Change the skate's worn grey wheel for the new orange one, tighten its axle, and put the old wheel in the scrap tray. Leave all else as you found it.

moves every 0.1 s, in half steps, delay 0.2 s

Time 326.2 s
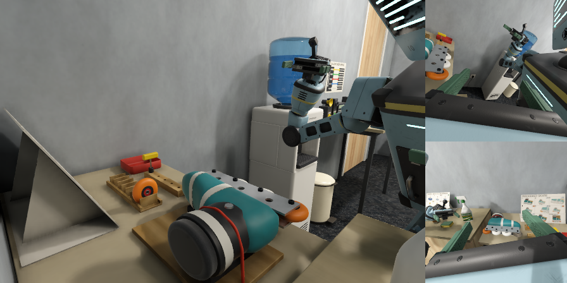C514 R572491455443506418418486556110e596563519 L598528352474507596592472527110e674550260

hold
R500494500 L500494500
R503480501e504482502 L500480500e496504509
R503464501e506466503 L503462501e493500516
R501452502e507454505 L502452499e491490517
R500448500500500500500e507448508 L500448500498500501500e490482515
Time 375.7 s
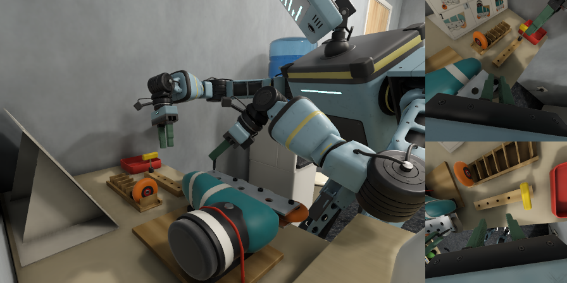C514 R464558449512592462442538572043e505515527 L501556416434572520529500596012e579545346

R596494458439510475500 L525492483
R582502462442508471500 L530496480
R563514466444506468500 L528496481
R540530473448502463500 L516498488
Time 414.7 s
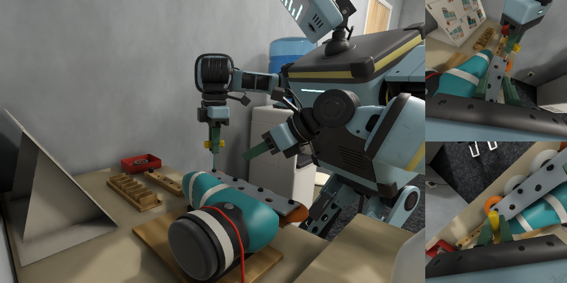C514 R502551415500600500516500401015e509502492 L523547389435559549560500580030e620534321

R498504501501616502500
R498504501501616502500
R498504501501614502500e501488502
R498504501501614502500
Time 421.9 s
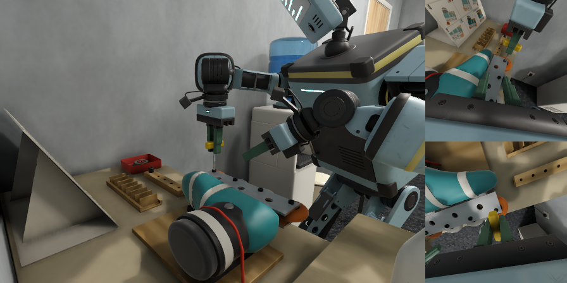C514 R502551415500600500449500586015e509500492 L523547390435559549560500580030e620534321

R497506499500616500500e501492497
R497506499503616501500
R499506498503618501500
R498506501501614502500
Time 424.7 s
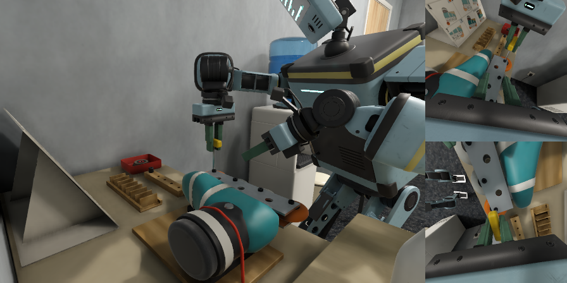C514 R501550415500600500425500434015e509502492 L523547390435559549560500580030e620534321

R499500498499386498500
R500500500500386500500e501494497
R500500500500388500500
R500498500500388500500
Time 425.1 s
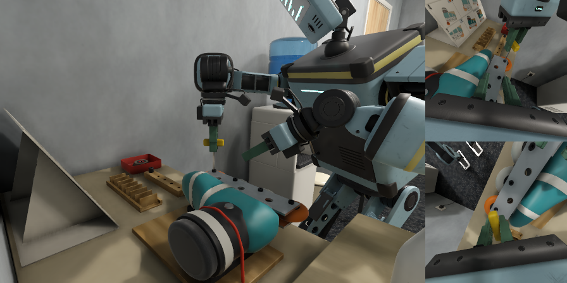C514 R501550415500600500490500401015e509503492 L523547390435559549560500580030e620534321

R502502499500390500500
R502508499500410500500
R500514500500436500500
R500512500500466500500
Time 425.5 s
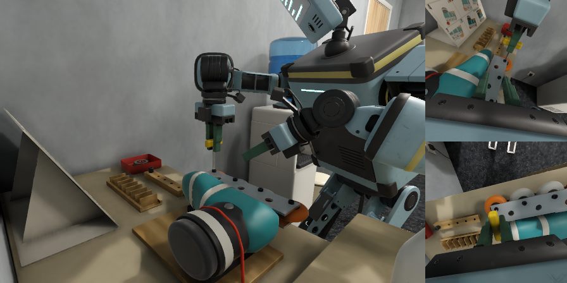C514 R502550415500600500575500434015e509503491 L523547389435559549560500580030e620534321

R498506501500488500500
hold
hold
R498506501500550500500
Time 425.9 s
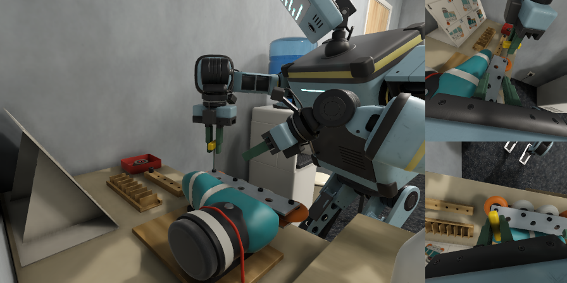C514 R502551415500600500592500460015e509504491 L523547390435559549560500580030e620534321

R498506501501598502500
R498506501501616502500
R498506501501618502500
R498506501500618500500
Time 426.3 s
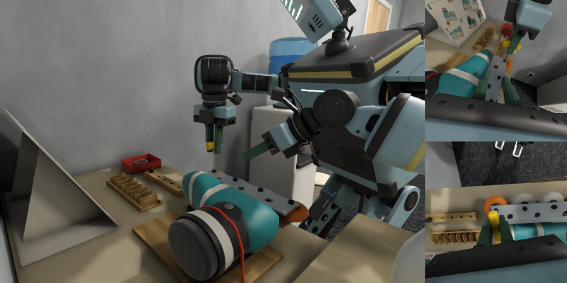C514 R502551415500600500579500439015e509504492 L523547390435559549560500580030e620534321

R498506501500618500500
R498506501500618500500
R498506501501620502500e500494500
R500506500501618502500
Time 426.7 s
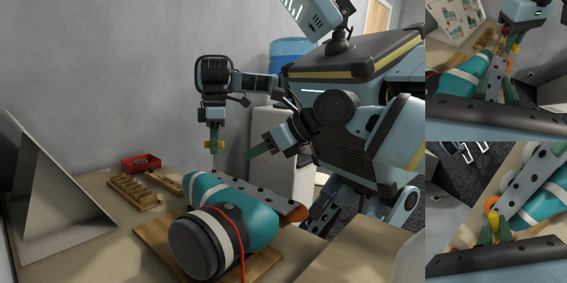C514 R502551415500600500505500400015e509504492 L523547390435559549560500580030e620534321

R500506500501618502500
R500506500501618502500
R500506500500618500500
R500506500500618500500
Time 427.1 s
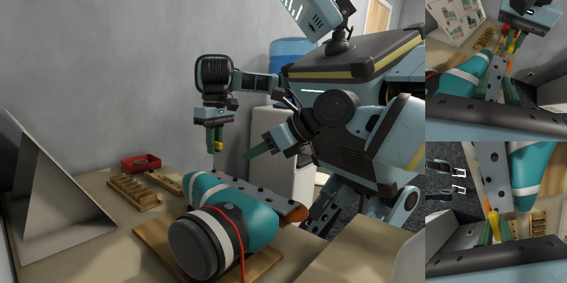C514 R502552415500600500420500440015e509503492 L523547390435559549560500580030e620534321

R500506500501618502500
R500506500501618502500
R500506500501618502500e501490502
R500506500500618500500
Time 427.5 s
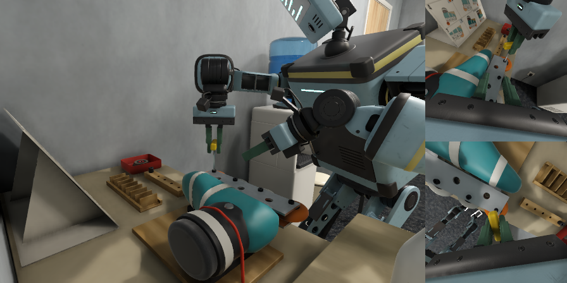C514 R502552415500600500403500522015e509503492 L523547390435559549560500580030e620534321

R500506500501618502500
R499506498501618502500
R499506498501616502500
R497506499500602500500
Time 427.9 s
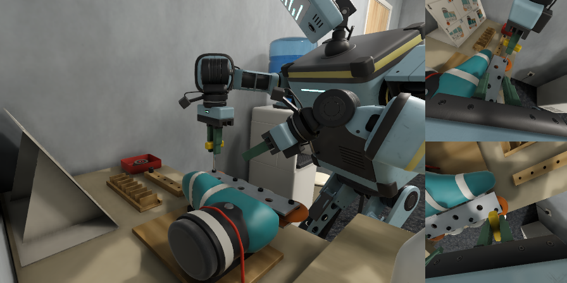C514 R502552415500600500454500589015e509501492 L523547390435559549560500580030e620534321

R497506499500584500500
R500506500500572500500
R499506498501566502500
R499506498500556500500
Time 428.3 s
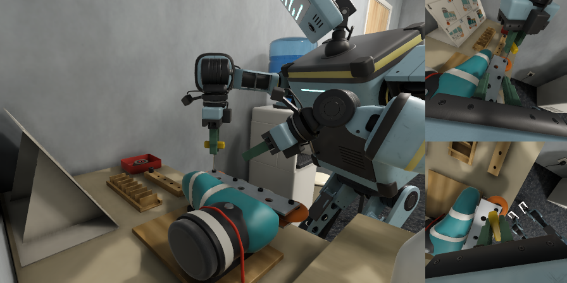C514 R502552415500600500525500597015e509500492 L523547390435559549560500580030e620534321

R499506498500548500500
R499506498500538500500
R499504498500532500500
R499504498500522500500
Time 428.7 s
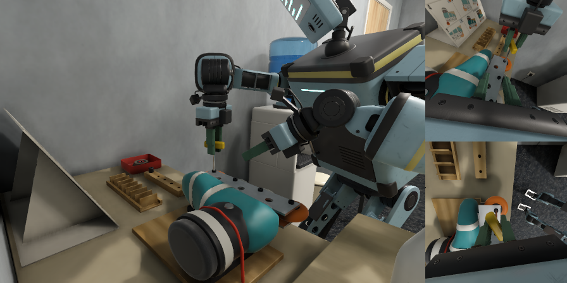C514 R502552415500600500559500581021e509500492 L523547390435559549560500580030e620534321

hold
hold
R499504498502482499500
R499504498502452499500
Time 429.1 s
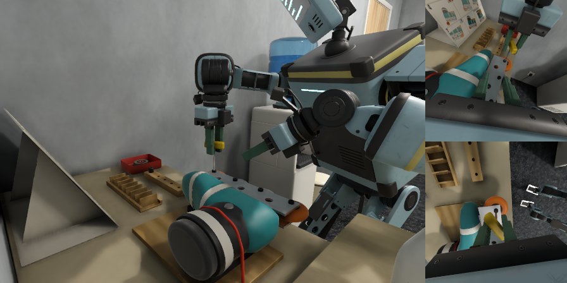C514 R502552415500600500567500574024e509500492 L523547390435559549560500580030e620534321

R499504498500438500500
R497502499500440500500
R496492500500464500500
R497480499 L499500498500500500506
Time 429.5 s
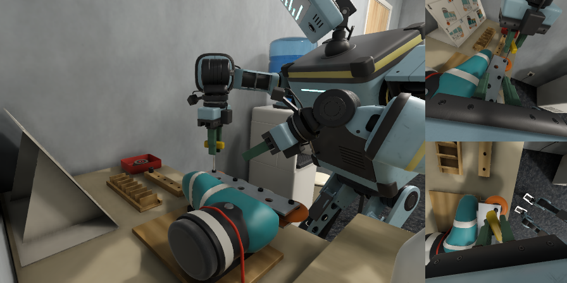C514 R502552415500600500546500589018e509500491 L523547390435559549560500580030e620534321

R496474500 L503496498
R495478503500498500500 L508490498500500500512
R481482515500490500500 L513482495
R461486529500480500500 L518474492499500498505
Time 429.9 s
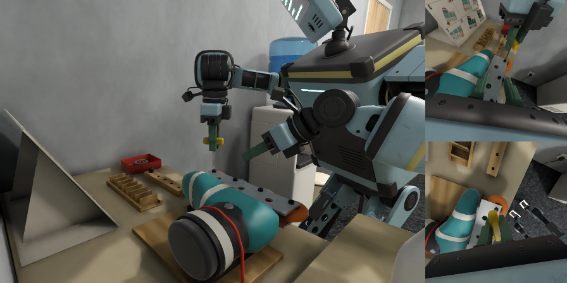C514 R502549415500600500525500597015e509499491 L523547389435559549560500580036e620534321

R437498548500468500500 L521468492
R423510558500458500500 L523468491500500500503
R415516565500454500500 L522470490
R415516565500454500500 L520472491
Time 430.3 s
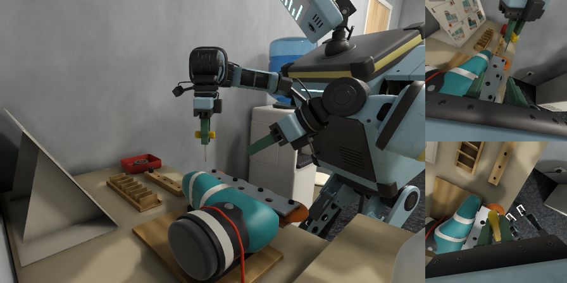C514 R496546419500600500514500599015e508498496 L526542388436559548560500580047e623530319

R415516565500454500500 L515480494
R413516566500452500500 L509486495
R415518565500454500500
R420520562500458500500
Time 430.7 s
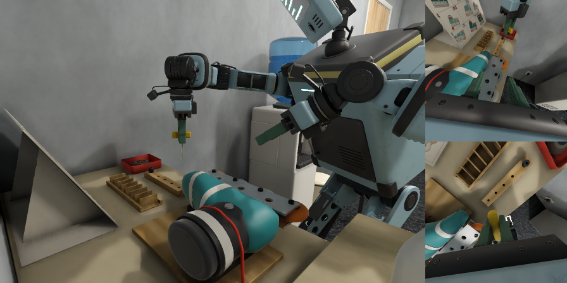C514 R477549433500600500480500598015e506501505 L531536386435559548560500580050e627526318

R426526556500464500500 L500500500
R434534550498470501500
R445538541498476501500
R454538536501480502500
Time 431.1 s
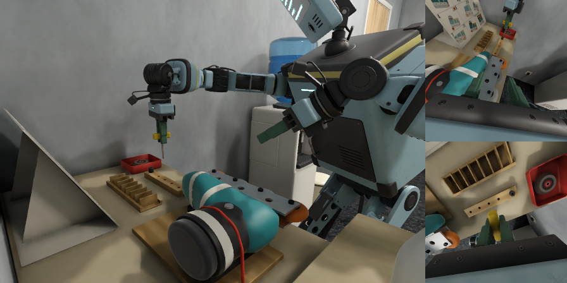C514 R457554449501600500447500585015e505504508 L531535386435559548560500580050e628526318

R466530524501486502500
R478520517501492502500
R489508509
hold
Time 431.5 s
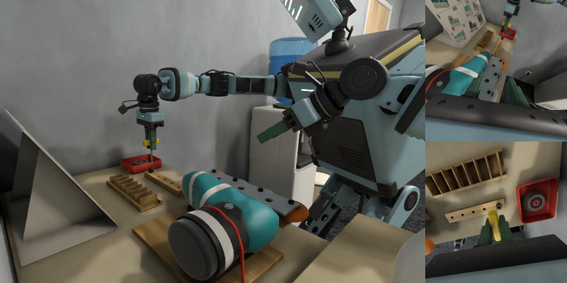C514 R447562456500600500435500576015e505508506 L531535386435559548560500580050e628526318

hold
hold
hold
hold
R501500497
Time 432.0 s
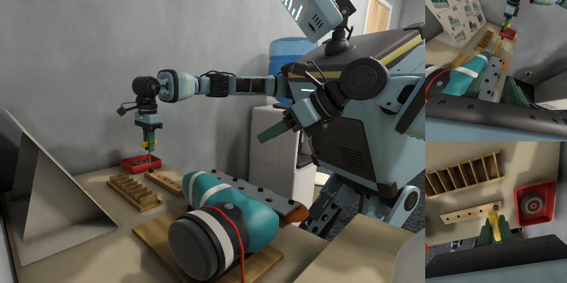C514 R445563458499600500433499575015e505509506 L531535386435559548560500580050e628526318

hold
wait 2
R500504500
R501508502
R503510501
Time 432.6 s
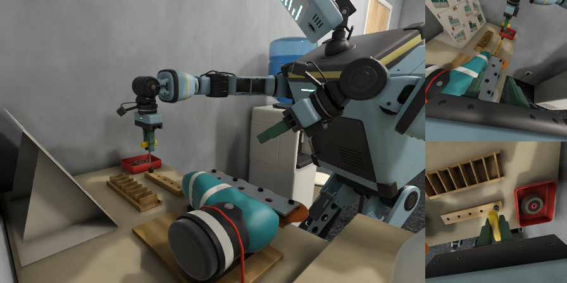C514 R445563457500600500433499575015e505509506 L531535386435559548560500580050e628526318

R501512502
R500514500
R500512500
R500508500
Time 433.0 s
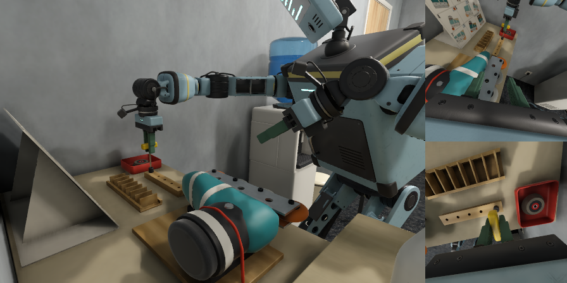C514 R445565457499600500433499575015e505510506 L531535386435559548560500580050e628526318

R500502500
hold
hold
R500518500
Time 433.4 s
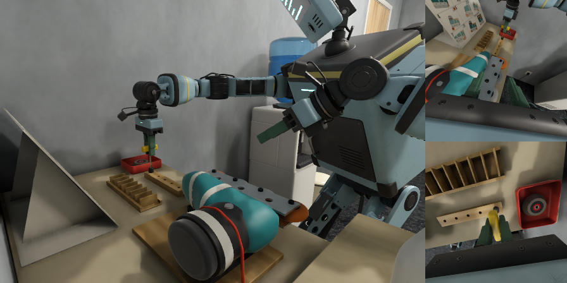C514 R446567457500600500433499575015e505511506 L531535386435559548560500580050e628526318

R500536500
R500538500
R500526500499500498525
R499512498
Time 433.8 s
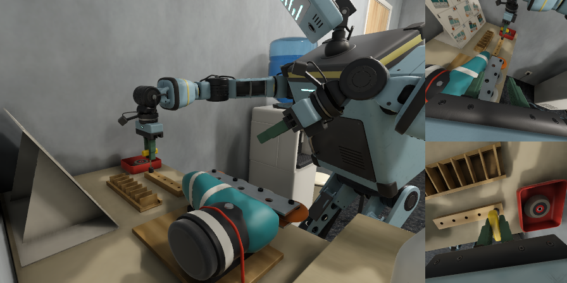C514 R446572458500600500433500575015e505513506 L531535386435559548560500580050e628526318

hold
hold
R501498502
R501486502
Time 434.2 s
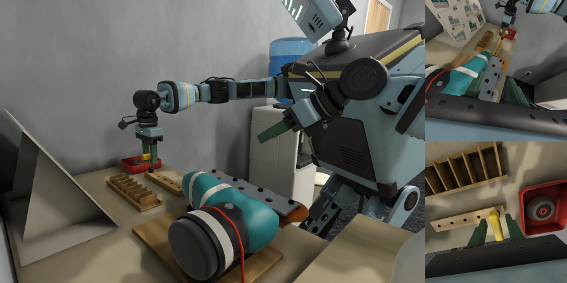C514 R445574457500600500433500575040e506514505 L531535386435559548560500580050e628526318

R500470500501500502503
R502446499499500503500
R505428501496500505507
R513432506490500510500
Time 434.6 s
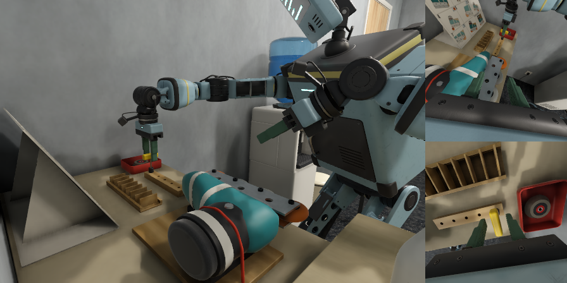C514 R446570457500600500433500575043e505513506 L531535386435559548560500580050e628526318

R520444511487502517500
R526454513482504522507e505476601
R533460513477504525500
R537464516475504528503
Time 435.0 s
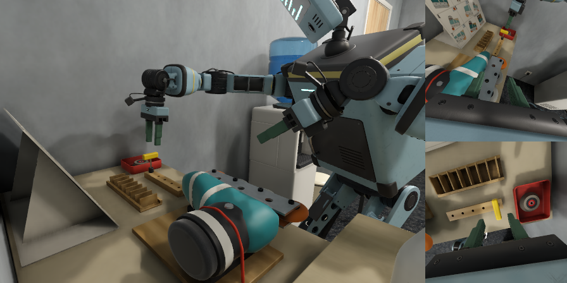C514 R449556459489599492434499575056e504506519 L531535386435559549560500580050e628526318

R540460516472504532500
R542456517471504533500
R539462515475504528500
R528474509481502520500
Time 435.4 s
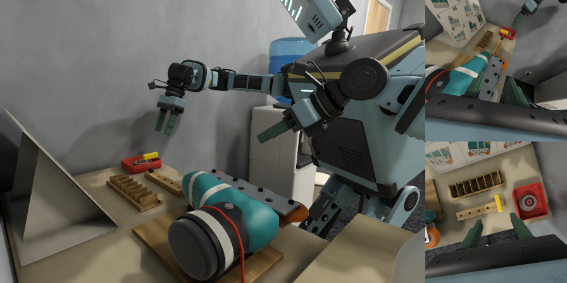C514 R456548462470592477437499577060e508504542 L531535386435559549560500580050e628526318

R515488503490500510500
R505496501
hold
hold
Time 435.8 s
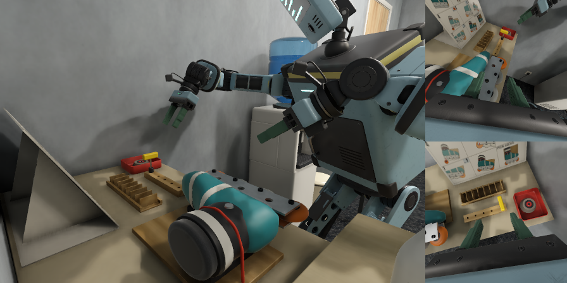C514 R462542464455582465438500579060e514505555 L531535386435559548560500580050e628526318

hold
hold
hold
hold
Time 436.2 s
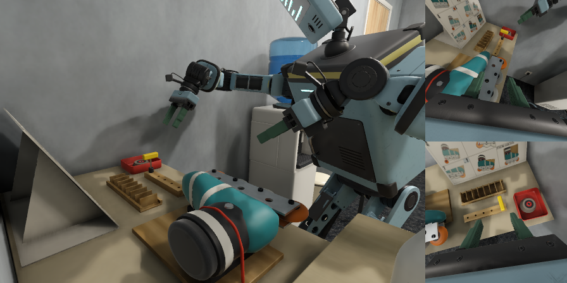C514 R462542465455582465438500579060e514505556 L531535386435559548560500580050e628526318

hold
hold
hold
hold
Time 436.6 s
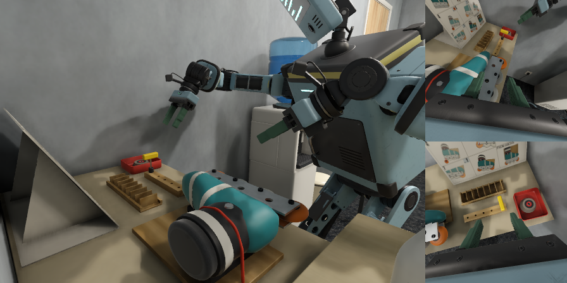C514 R462542465455582465438500579060e514505556 L531535386435559548560500580050e628526318

done
